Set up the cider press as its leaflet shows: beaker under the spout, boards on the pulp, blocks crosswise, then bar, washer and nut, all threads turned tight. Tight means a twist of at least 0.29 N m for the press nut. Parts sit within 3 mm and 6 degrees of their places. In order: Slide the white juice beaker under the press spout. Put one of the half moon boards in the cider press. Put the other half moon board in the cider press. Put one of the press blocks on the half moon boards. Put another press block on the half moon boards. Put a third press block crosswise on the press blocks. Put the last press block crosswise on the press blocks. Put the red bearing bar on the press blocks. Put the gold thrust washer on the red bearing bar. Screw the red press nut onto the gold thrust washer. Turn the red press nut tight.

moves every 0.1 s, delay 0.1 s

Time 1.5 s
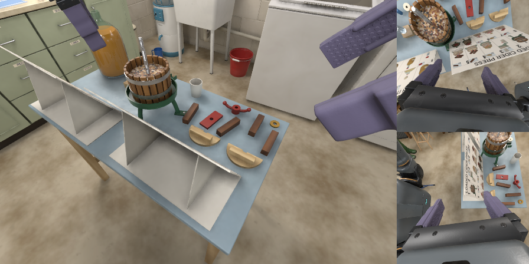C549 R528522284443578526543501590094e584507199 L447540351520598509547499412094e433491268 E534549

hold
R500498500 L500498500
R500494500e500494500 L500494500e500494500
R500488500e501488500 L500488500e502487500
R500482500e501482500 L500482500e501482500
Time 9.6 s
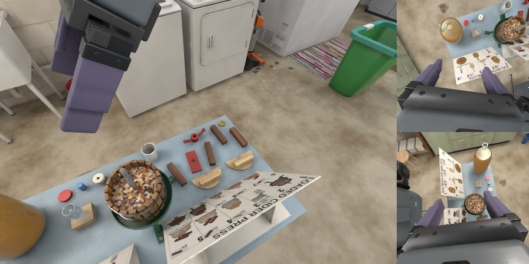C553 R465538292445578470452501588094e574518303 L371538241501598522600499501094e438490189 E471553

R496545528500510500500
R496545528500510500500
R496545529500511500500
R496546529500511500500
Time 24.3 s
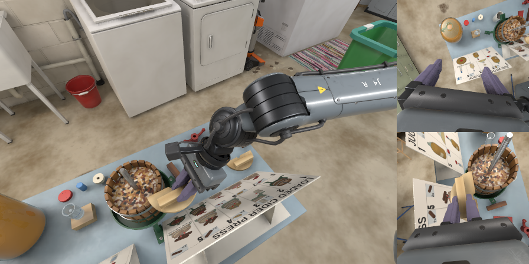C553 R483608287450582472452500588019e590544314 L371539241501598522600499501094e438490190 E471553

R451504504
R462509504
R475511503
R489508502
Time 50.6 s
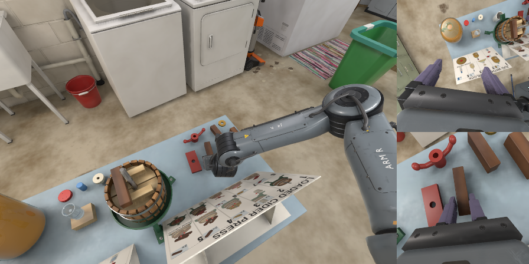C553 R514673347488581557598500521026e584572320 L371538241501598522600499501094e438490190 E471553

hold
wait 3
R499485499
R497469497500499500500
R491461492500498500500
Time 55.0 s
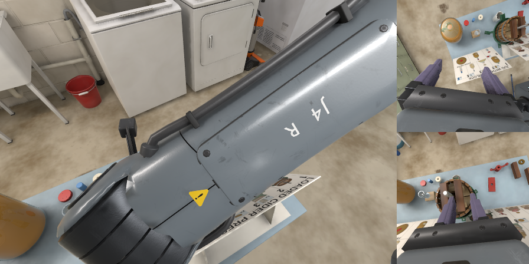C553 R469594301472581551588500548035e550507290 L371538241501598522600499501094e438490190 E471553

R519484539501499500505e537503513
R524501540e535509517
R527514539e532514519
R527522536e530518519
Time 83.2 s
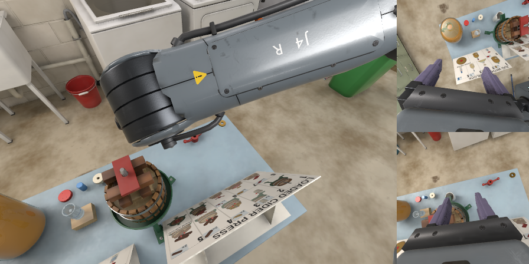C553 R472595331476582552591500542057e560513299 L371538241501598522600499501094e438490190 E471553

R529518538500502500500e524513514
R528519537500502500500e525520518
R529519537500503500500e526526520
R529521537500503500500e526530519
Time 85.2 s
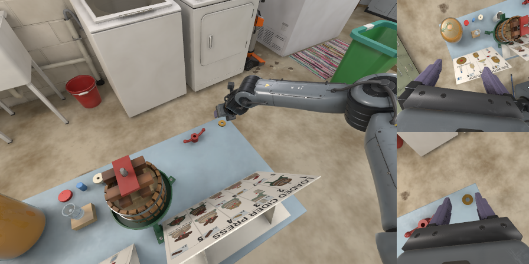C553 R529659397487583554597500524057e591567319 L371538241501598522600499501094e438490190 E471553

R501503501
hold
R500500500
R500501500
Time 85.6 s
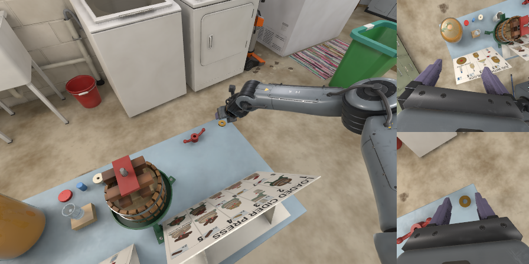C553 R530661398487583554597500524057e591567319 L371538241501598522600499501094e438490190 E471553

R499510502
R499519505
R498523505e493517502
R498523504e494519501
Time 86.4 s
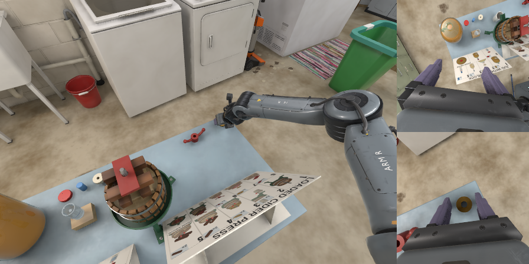C553 R530674400487583554597500524056e586576320 L371538241501598522600499501094e438490190 E471553

hold
R500500500500500500460
R500500500500500500460
R500500500500500500460
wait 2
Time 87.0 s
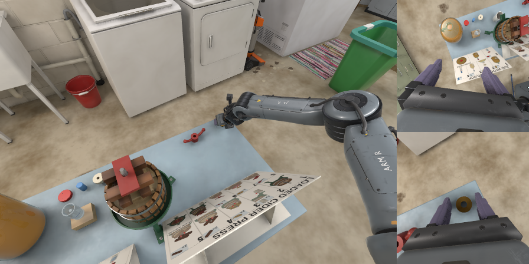C553 R530674400487583554597500524053e586576320 L371538241501598522600499501094e438490190 E471553

R500500500500500500460
R500500500500500500490
R500500500500500500490
R500500500500500500490
R500500500500500500490
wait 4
R499485499
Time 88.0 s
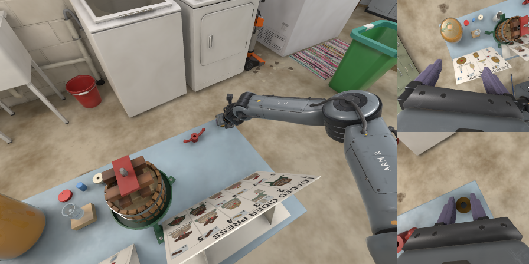C553 R530674400487583554597500524035e586576320 L371538241501598522600499501094e438490190 E471553

R497469498500499500500
R490461493500497500500
R482460484499495500500
R474460478499493500500
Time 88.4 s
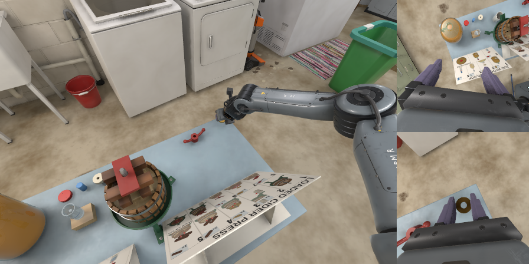C553 R526661397485583554596500527035e590568319 L371538241501598522600499501094e437490190 E471553

R471461476500492500500
R470462473500492500500e500479498
R470463472500491500500e498478498
R470464471499491500500
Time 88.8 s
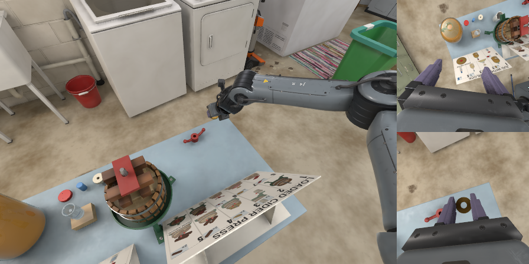C553 R514643386478583552592500538035e591559318 L371538241501598522600499501094e438490190 E471553

R471464470499492500500
R472465469500492500500
R472466468500491499500
R472466467500491499500
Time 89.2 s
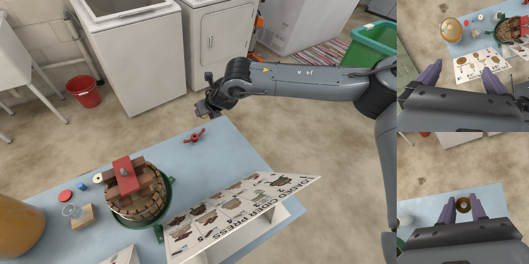C553 R501627372472583549586500550035e589551317 L371539241501598522600499501094e438490190 E471553

R472465467500492500500e489480497
R472466467499492500500e488478496
R472467466499491500500e486480496
R473468465500491500500e486480495
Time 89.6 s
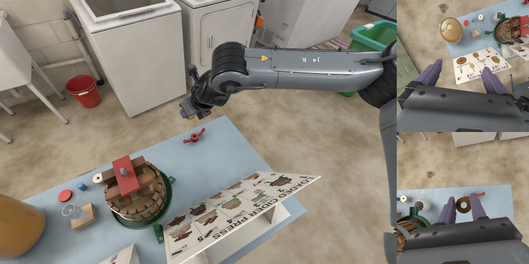C553 R488612357466583544579500561035e583542316 L371538241501598522600499501094e438490190 E471553

R473469463500492500500
R473471462499492500500
R472474461499491500500
R472477459500490500500
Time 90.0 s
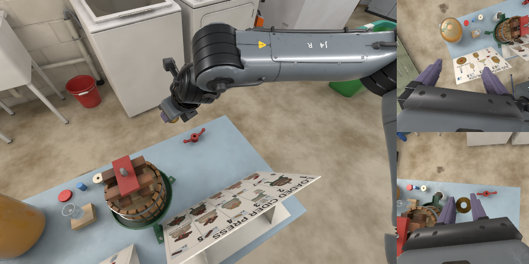C553 R476598340460583539570500571035e576534313 L371538241501598522600499501094e438490190 E471553

R471482456500490500500
R472487455500491500500
R472492453500491500500e475487493
R474500452500491500500e475490493
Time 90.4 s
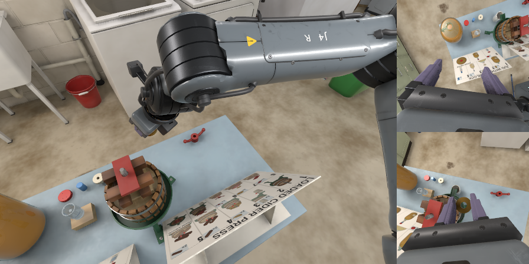C553 R464591320455583533559500581035e565528310 L371538241501598522600499501094e438490190 E471553

R476505454500491500500e475494494
R481507463500493500500
R486507473499495500500
R493505485
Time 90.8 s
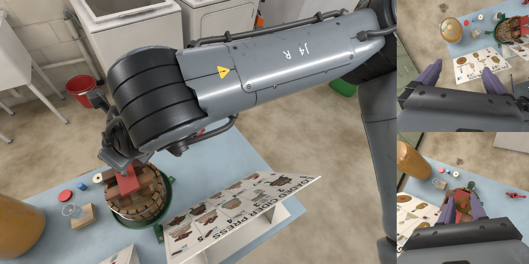C553 R454593302452583528549499587035e555527308 L371538241501598522600499501094e438490190 E471553

R498502495500499501500
hold
hold
R500505501
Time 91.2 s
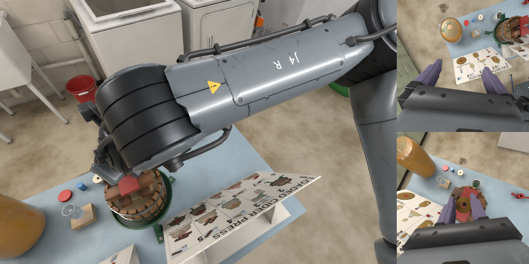C553 R453594299451583527548500588035e555527308 L371538241501598522600499501094e438490190 E471553

R499509501
R499509501
R500508501
R501510500
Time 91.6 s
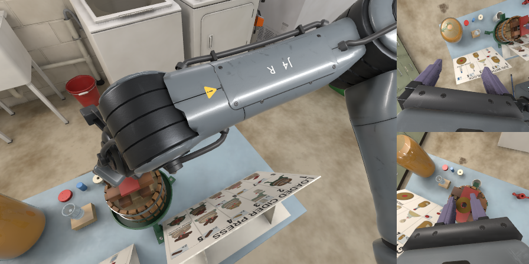C553 R453597300451583527548500588035e554529309 L371538241501598522600499501094e438490190 E471553

R500512500
R500512500
R500510500500500500514
R500506500
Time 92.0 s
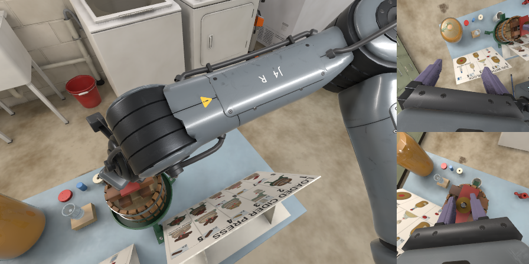C553 R453602300451583527548500588035e553532310 L371538241501598522600499501094e438490190 E471553

hold
hold
hold
hold
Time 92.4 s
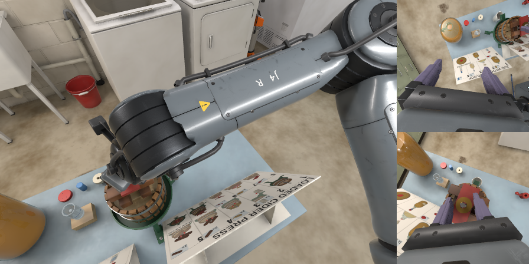C553 R453603300451583527548500588049e553532311 L371538241501598522600499501094e438490190 E471553

hold
hold
R505486499
R510474500500498499500
R516478515499493496500e526492500
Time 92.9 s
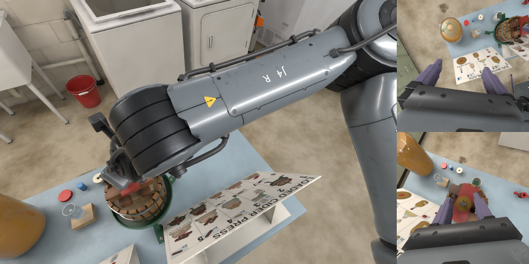C553 R455598300451583526547500589049e556529310 L371538241501598522600499501094e438490190 E471553

R521490531497489494500e534502505
R523503539497486493500
R522516541497484493503
R521524540497484492500
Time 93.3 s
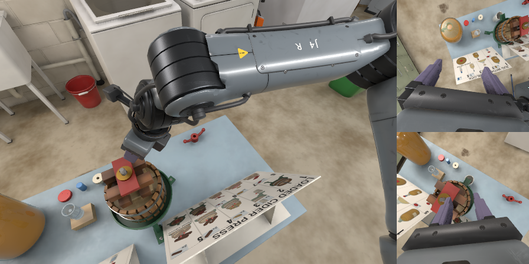C553 R465598315456589513527500596049e569533313 L371538241501598522600499501094e437490190 E471553

R521528539498484492504
R520530537499484492500
R520533537500484492500
R519534536500484492500
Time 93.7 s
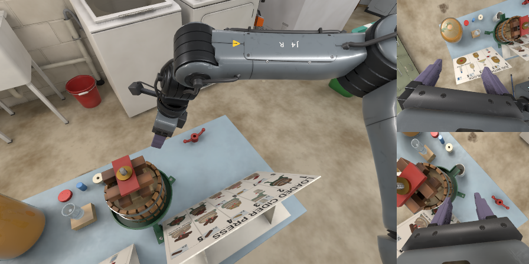C553 R474612333466594501503500600053e570539316 L371538241501598522600499501094e438490190 E471553

R519534535501484492500e486506502
R519535534502484492500e483504501
R519537534502485492503
R518538533502485492500
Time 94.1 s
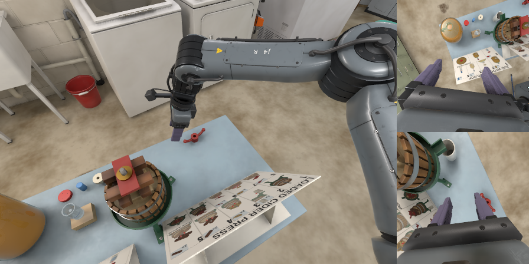C553 R482628348478597495478500598053e562543317 L371538241501598522600499501094e438490190 E471553

R518538532503484492500
R518538532503484493500e474524503
R517540532504484493500e474532503
R516541530504485493500e472532500
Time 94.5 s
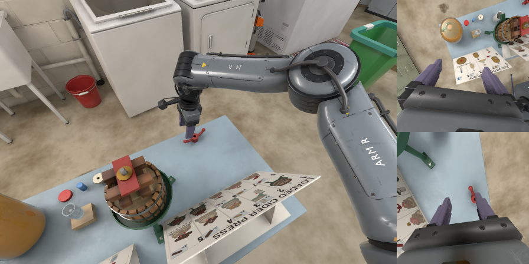C553 R490646363491599495455500589056e550553318 L371538241501598522600499501094e438490190 E471553

R515540527504486493500e473529498
R512533523504488495500
R508524517504491496500
R504513509502495498500
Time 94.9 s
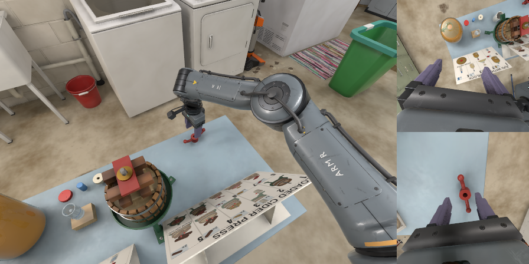C553 R496660373500600499439501579056e540565316 L371539241501598522600499501094e438490190 E471553

hold
R501500501
hold
R500502500
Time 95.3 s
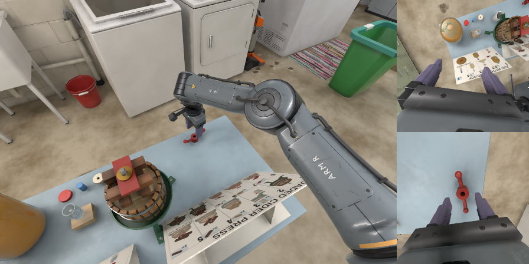C553 R496661374500600499438500578056e539565316 L371539241501598522600499501094e438490190 E471553

R500510500
R501519499
R500524499501500500500
R500524500
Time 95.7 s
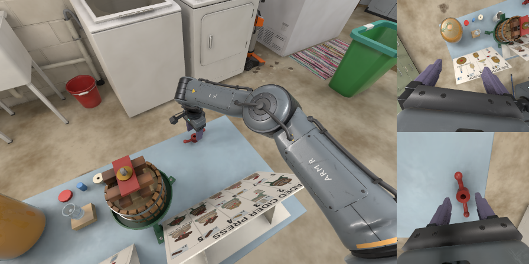C553 R496669374500600500438500579056e538570316 L371539241501598522600499501094e438490190 E471553

R500519500
R500514501
R500507500
R500502500
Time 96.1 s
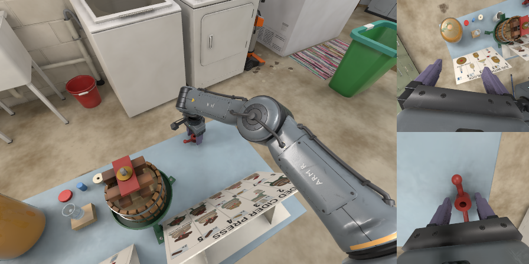C553 R496675373500600500438500578056e537575315 L371539241501598522600499501094e438490190 E471553

hold
R500500500500500500460
R500500500500500500460
R500500500500500500460
hold
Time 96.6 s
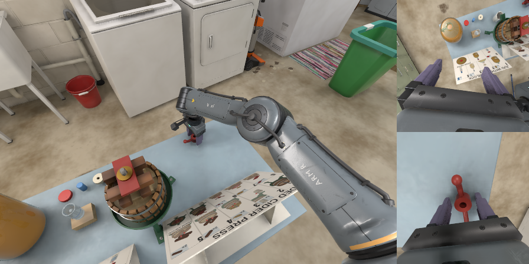C553 R496675374500600500438500578048e537575315 L371539241501598522600499501094e438490190 E471553

R500500500500500500460
R500500500500500500466
hold
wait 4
R500486500
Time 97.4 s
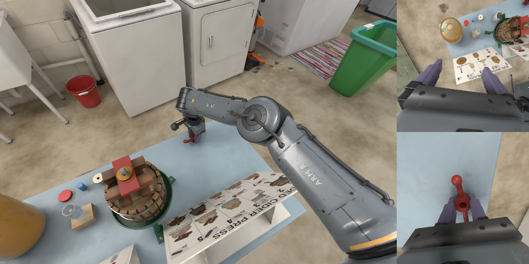C553 R496675374500600500438500578034e537575315 L371539241501598522600499501094e438490190 E471553

R499471498
R494460494500499500500
R488458486500497500500
R484457480500497500500
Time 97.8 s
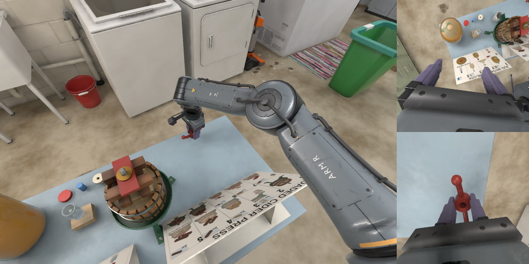C553 R494660370500600501436499577034e541562316 L371539241501598522600499501094e438490190 E471553

R481458477499497500500
R479459476499496499500
R479460475500495499500
R480460474500496500500
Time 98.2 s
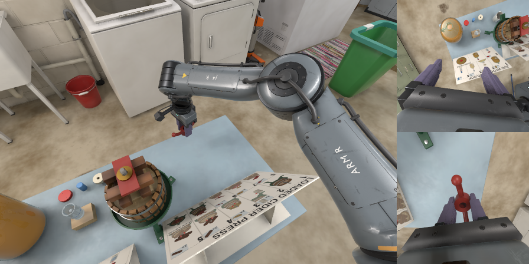C553 R485642359500600501432500573034e541549314 L371539241501598522600499501094e438490190 E471553

R481460474499496500500
R481460473499496500500
R482461471500496500500
R483462469500496500500
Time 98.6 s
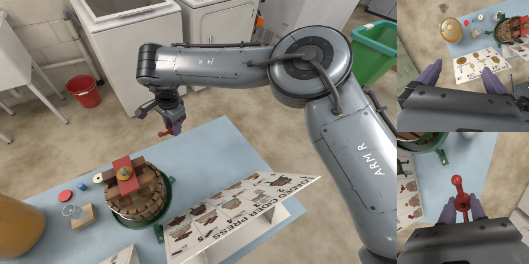C553 R477624347500600501427500569034e540537309 L371539241501598522600499501094e438490190 E471553

R483463468499496500500
R484464468499496500500e495475483
R485464466500495500500e495474481
R486465464500495500500e496476481
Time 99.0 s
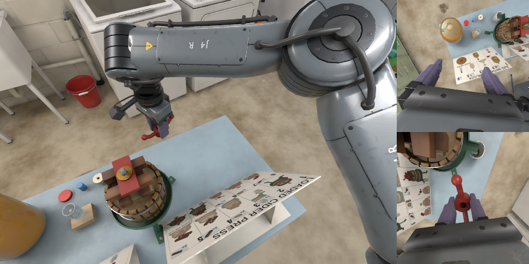C553 R469607332500600500423500563034e538526302 L371538241501598522600499501094e437490190 E471553

R486467463500496500500e495474478
R485471461500496500500e494476478
R484476459499496500500e492483481
R482484458499496500500e490489483
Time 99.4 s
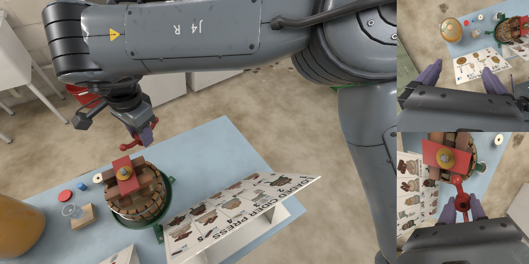C553 R463595314500600500419500558034e536516293 L371538241501598522600499501094e438490190 E471553

R481493458500495500500e488489481
R483501465500496500500e489493486
R488506476500497500500e491500494
R494504488e495502498
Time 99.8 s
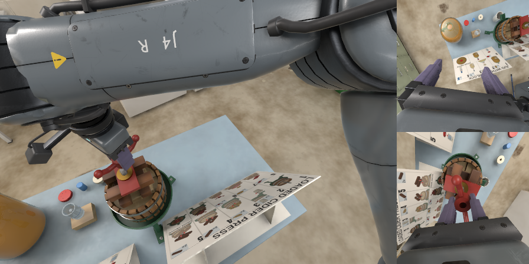C553 R456595299500600501415500553034e531514287 L371538241501598522600499501094e438490190 E471553

R498501497e499501499
hold
hold
hold
R500501500
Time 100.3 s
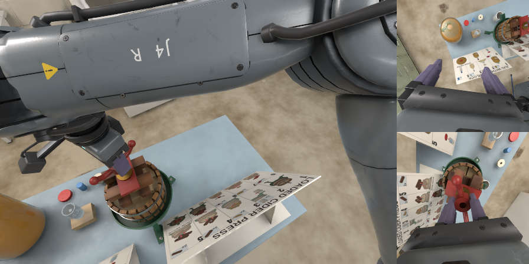C553 R455595298500600500415500553034e531514287 L371538241501598522600499501094e437490190 E471553

R500504501
R501505501499500500500
R501505501
R500504500
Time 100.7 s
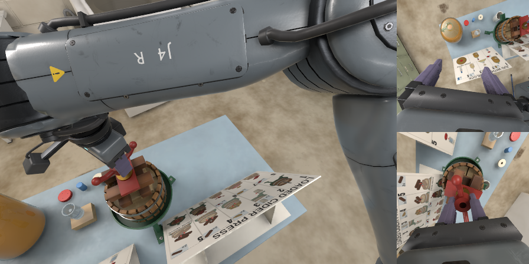C553 R455597299500600500415500553034e531515288 L371538241501598522600499501094e437490190 E471553

R500504500
R500505500
R500504500
R500499500
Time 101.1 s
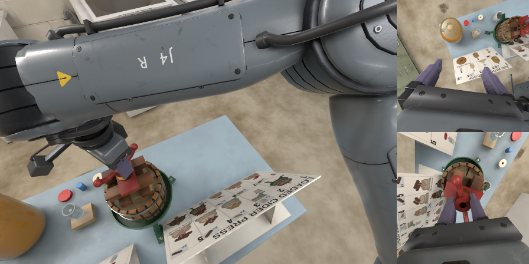C553 R455599298500600500415500553034e531516289 L371538241501598522600499501094e437490190 E471553

hold
hold
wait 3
R501499501500512500500
R501499501500525500500
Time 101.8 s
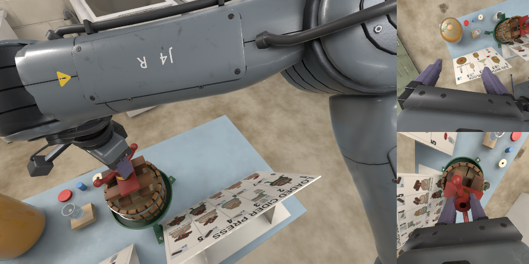C553 R455599298500600500419500559034e531516289 L371538241501598522600499501094e437490190 E471553

R501500501500537500500e500504504
R501500501500545500500e499503503
R501500501500549500500e500500501
R501500501500550500500e500498498
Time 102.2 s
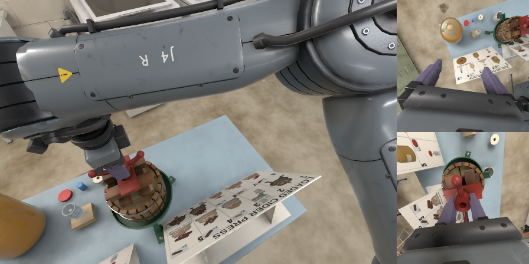C553 R455599298500600500472500596034e531517290 L371538241501598522600499501094e437490190 E471553

R501500501500549500500e500500500
R501500501500549500500e500500500
R501500501500550500500e500500500
R501500501500550500500e500500500
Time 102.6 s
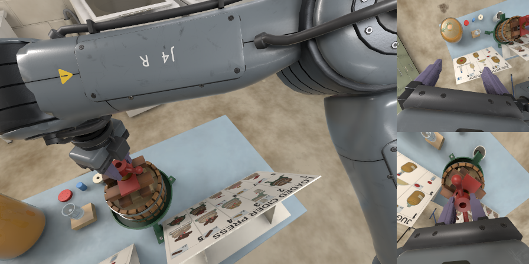C553 R455599298500600500546500589034e531517290 L371538241501598522600499501094e437490190 E471553

R501500501500550500500e500499500
R501500501500550500500e499501501
R501500501500549500500e499500500
R501500501500549500500e500498498
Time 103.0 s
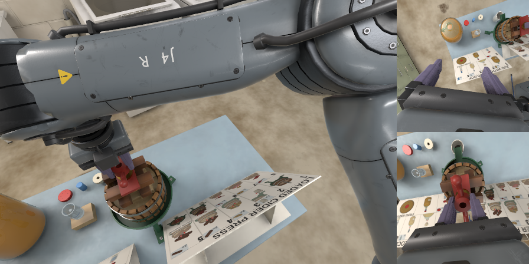C553 R455599298500600500595500532034e531517290 L371538241501598522600499501094e437490190 E471553

R501500501500550500500e499500500
R501500501500550500500e499500500
R501500501500550500500e499500500
R501500501500548500500e499500500
